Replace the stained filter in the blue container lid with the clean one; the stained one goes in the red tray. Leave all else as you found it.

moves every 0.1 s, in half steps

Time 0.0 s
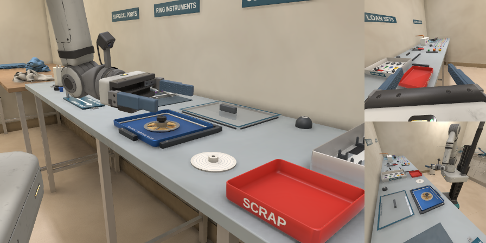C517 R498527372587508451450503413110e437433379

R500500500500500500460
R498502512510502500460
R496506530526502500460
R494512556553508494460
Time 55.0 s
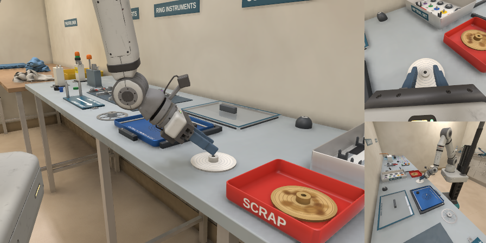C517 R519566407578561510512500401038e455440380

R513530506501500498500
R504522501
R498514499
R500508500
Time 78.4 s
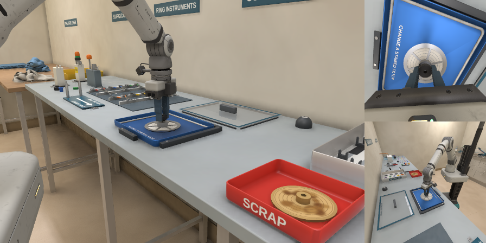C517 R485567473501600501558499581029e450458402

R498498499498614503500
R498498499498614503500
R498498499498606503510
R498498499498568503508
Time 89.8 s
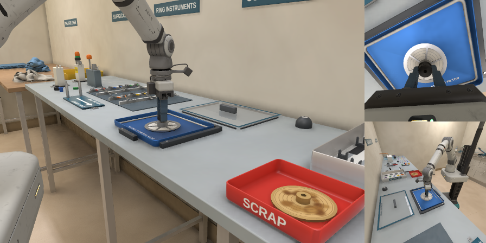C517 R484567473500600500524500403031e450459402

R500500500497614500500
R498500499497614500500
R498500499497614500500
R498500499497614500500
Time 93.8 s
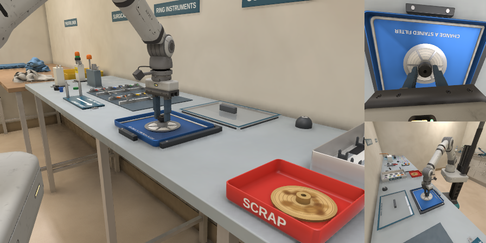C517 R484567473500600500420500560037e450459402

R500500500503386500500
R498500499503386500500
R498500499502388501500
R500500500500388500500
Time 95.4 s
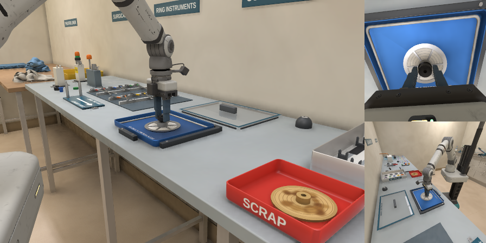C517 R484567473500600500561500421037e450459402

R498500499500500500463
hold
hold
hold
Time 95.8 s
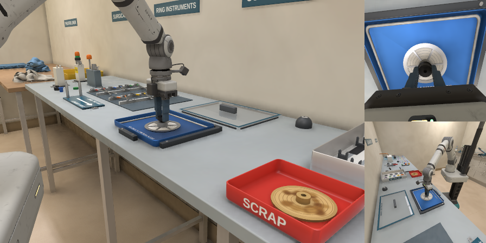C517 R484567473501600500561500421030e450459402

hold
hold
R500500500499546502500
R500500500499592502500
R500500500499612502500
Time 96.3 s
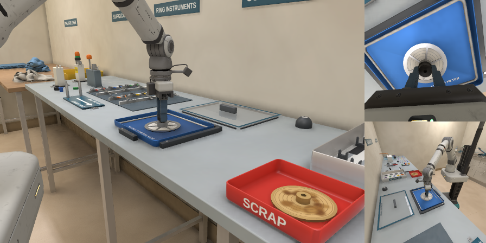C517 R484567473500600500524500403030e450459402

R500500500497614500500
R500500500497614500500
R501500498497614500500
R501500498497614500500
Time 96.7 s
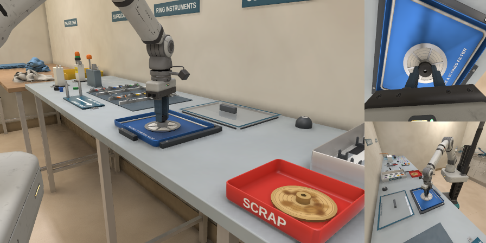C517 R484567473500600501445501416029e450459402

R501500498497614500500
R500500497496614502500
R500500497496614502500
R500500497496614502500
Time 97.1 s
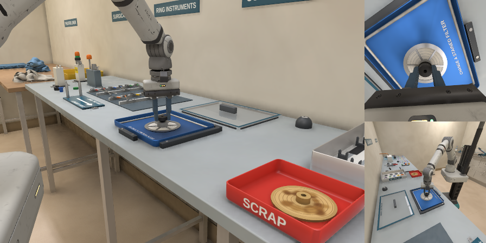C517 R484567474501600501401501483029e450458402

R500500497495614503500
R500500497496614505500
R498500499498614503500
R498500499498614503500
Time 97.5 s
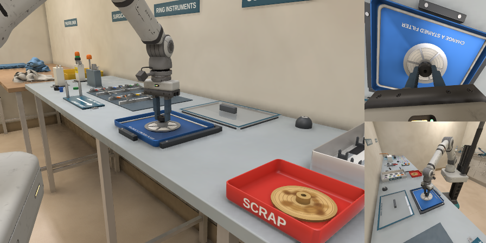C517 R485567473501600500421501561029e450459402

R498500499498614503500
R498500499500614503500
R497500500499614502500
R497500500499614502500
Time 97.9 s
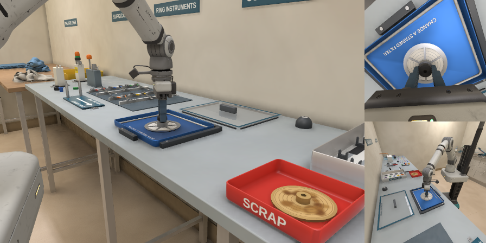C517 R485567473500600500490500600029e450459403

R497500500500614500500
R497500500500614500500
R497500500497614500500
R499500502497614500500
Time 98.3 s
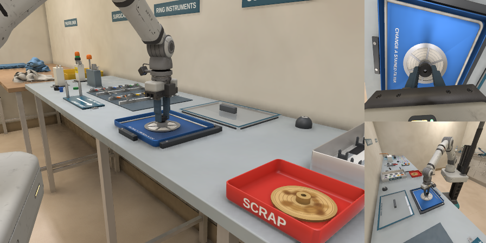C517 R484567473500600501566499575029e450459402

R499500502497614500500
R500500500497612500500
R500500500497606500510
R500500500499568502507
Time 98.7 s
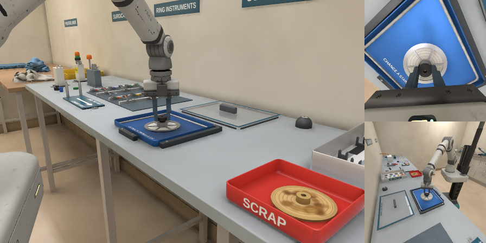C517 R484567473501600501600499508029e450459402

R500500500499526502500
hold
R500500500499492502500
R500498500500454500500
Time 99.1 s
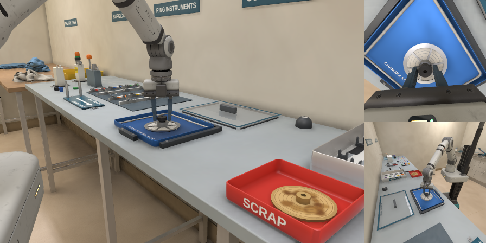C517 R484568473500600500600500508036e450459402

R500498500500414500500
R500498500500392500500
R500500500502386501500
R500500500502386501500
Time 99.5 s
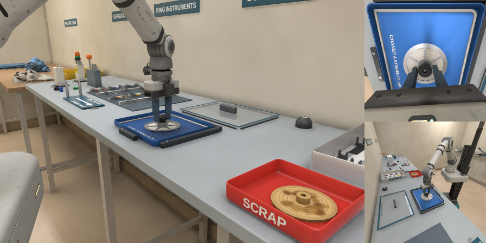C517 R484567473500600500566500575036e450459402

R498500499503386500500
R498500499503386500500
R500498500500386500500
R500498500500386500500
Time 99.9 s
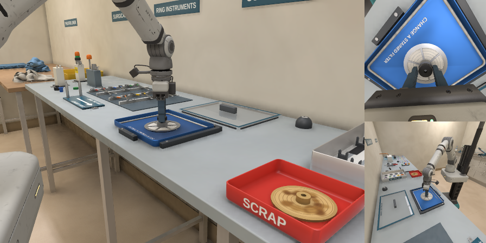C517 R484567473500600500489500599036e450459402

R500500500502386501500
R500500500503386500500
R500500500503386500500
R500500500500386500500
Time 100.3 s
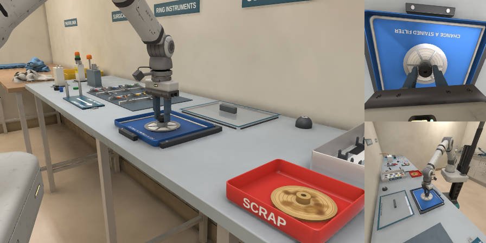C517 R484567473500600500420500560036e450459402

R500500500500388500500
R500500500502388501500
R498498499503386500500
R501498498503386500500
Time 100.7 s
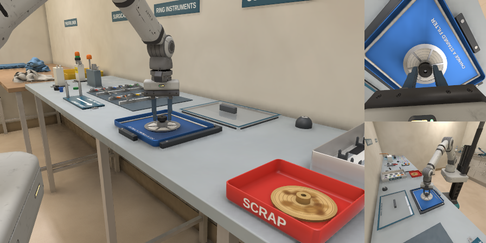C517 R484567473500600500402500482036e450459402

R500500500501386498500
R500500500500386500500
R500500500500386500500
R500500500502386501500
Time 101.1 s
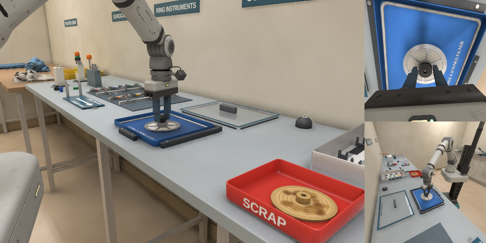C517 R484567473500600499446500416036e450459403

R500500500503386500500
R500498500503386500500
R500498500503386500500
R500500500502388501500
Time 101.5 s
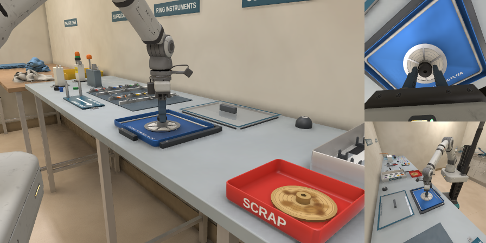C517 R484567473500600500525500403036e450459402

R500500500500394500500
R500500500500432500500
R498500499500474500500
hold
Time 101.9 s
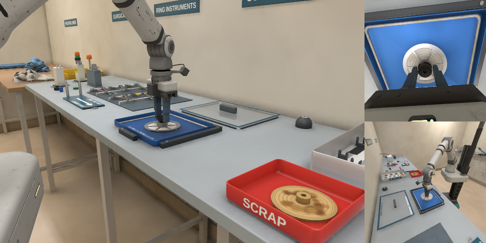C517 R484568473500600500561500421036e450459403

R500498500500500500463
hold
hold
hold
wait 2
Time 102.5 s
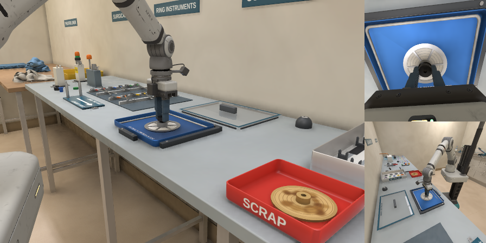C517 R484567473500600500561500421029e450459403

R500500500500546500500
R500500500500592500500
R500500500498612499500
R500500500498612499500
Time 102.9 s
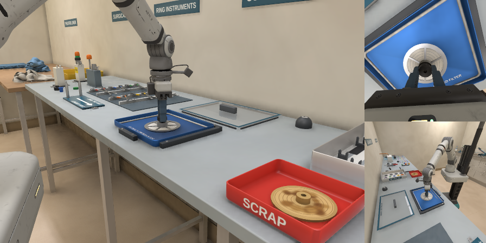C517 R484567473500600500514500401029e450459402

R500500500497614500500
R500500500497614500500
R500500500497614500500
R500500500496614502500
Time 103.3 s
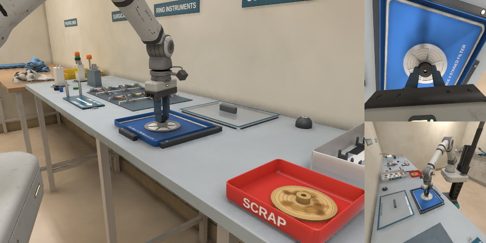C517 R484567473501600501437501422029e450459402

R500500500496614502500
R500500500496614502500
R500500500499614502500
R500500500499614502500
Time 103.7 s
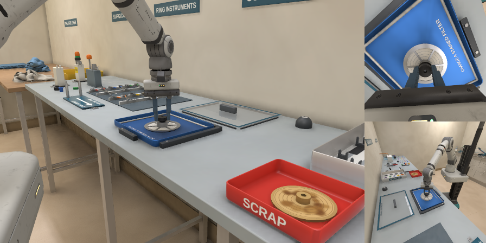C517 R484567473501600500400501493029e450459403

R500500500499614502500
R500500500499614502500
R500500500499614502500
R500500500499614502500
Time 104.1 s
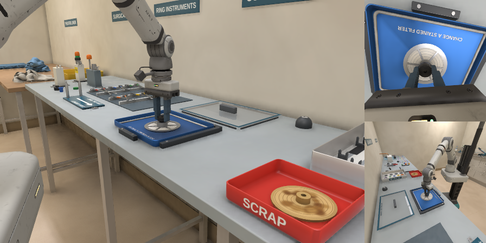C517 R484567473500600500427500569029e450459402

R500500500498614499500
R500500500498608499500
R500500500497584500500
R500500500497556500500
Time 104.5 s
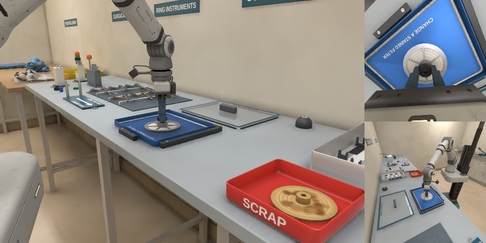C517 R484567473500600501492499600029e450459402

R500500500497540500500
R500500500497538500500
R500500500497538500500
R500500500497538500500
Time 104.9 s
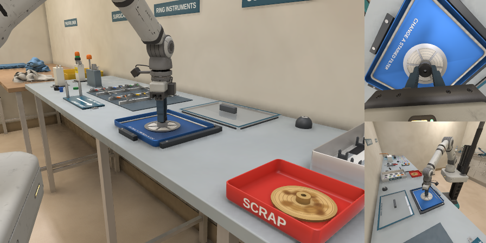C517 R484567473500600501521499598029e450459402

R500500500499538502500
R500500500499538502500
R500500500499538502500
R498500499499538502500
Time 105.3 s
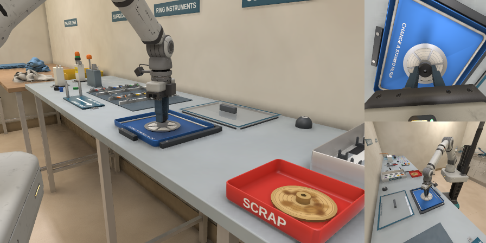C517 R484567473501600501545499589029e450459402

R498500499499530502500
R500500500499522502500
R500500500500500500500
hold
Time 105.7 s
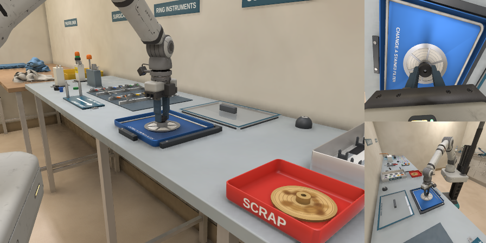C517 R484567473500600501556499583029e450459402

hold
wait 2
R500500500500498500521
hold
hold
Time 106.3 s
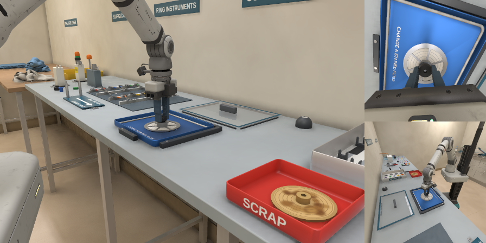C517 R484567473500600501554499584030e450459402

hold
hold
hold
hold
R500490500
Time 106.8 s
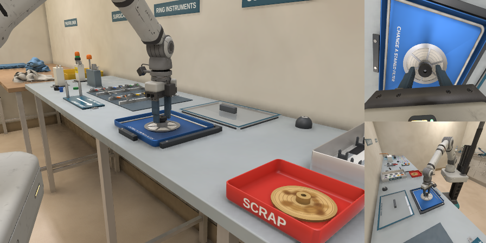C517 R484568473500600501554499584050e450459402

R500474500500500500530
R499466502505504504500
R499468502512512507500
R499470502518518512500
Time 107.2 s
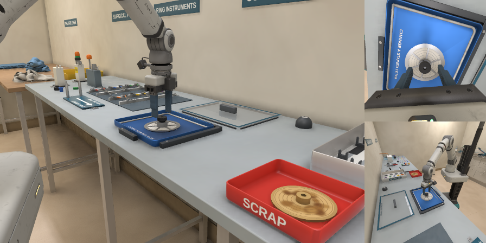C517 R484562474498600505557497582065e450455399

R497466500523522516500
R498464499526524518500
R499464494526524518500
R502464491525524520500
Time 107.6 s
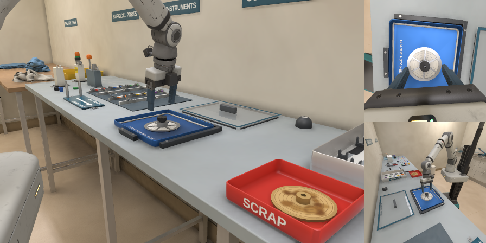C517 R484555473488596524570491571080e451448392

R502464488525524520500
R504464485526524518500
R505464481526526518500
R506466479526526518500
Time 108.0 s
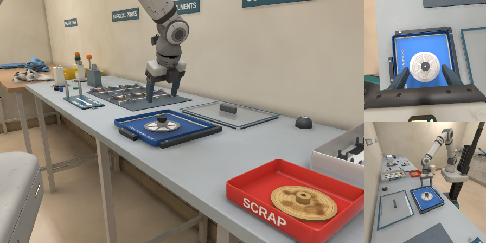C517 R484548470482588544583490555080e453441383

R505468481526524518500
R507466482525524517500
R508466481525524517500
R506466479525524520500
